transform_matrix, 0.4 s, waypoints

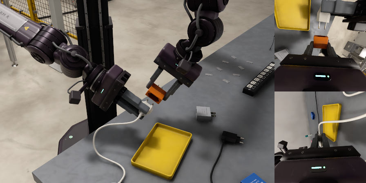R 610 99 98, 46 75 -48, -26 -40 -88, 13. L 527 159 101, -19 -45 -87, -46 -74 48, 44. Camera 1149 2 531, -82 13 -56, 16 99 0
right matrix: 0.849 -0.258 0.461 0.610 -0.528 -0.405 0.747 0.099 -0.006 -0.877 -0.480 0.098; gripper: 0.013
left matrix: 0.865 -0.463 -0.192 0.527 -0.497 -0.743 -0.448 0.159 0.064 0.483 -0.873 0.101; gripper: 0.044

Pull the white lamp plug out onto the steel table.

right matrix: 0.882 -0.295 0.367 0.590 -0.471 -0.565 0.678 0.087 0.007 -0.770 -0.638 0.075; gripper: 0.000
left matrix: 0.853 -0.498 -0.154 0.544 -0.516 -0.766 -0.383 0.160 0.073 0.406 -0.911 0.100; gripper: 0.035
